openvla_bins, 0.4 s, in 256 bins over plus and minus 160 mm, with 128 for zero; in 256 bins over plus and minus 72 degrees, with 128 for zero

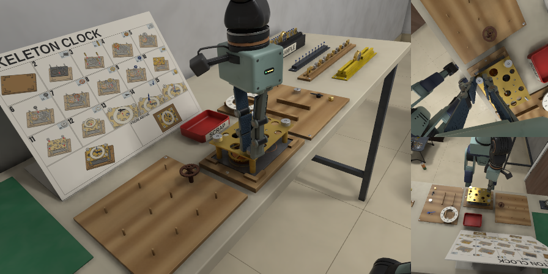R 85 12 568, 11 84 53, -51 -41 75, 19. Base. Camera 396, -11 -84 -53

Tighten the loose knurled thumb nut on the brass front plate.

128 128 128 138 202 175 24 128 128 128
